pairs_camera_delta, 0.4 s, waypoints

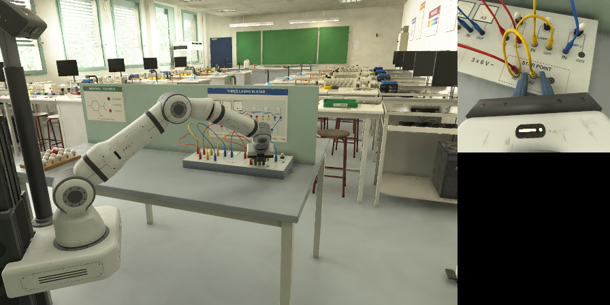R 139 44 1450, 5 54 84, 100 -1 -5, 24. Base. Camera 525, -3 -96 -29

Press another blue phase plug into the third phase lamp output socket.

position x=-5 y=-1 z=-32 rotation rx=-0.4 ry=+0.1 rz=-0.1 | base forward=+0 left=+0 turn_left=+0.0
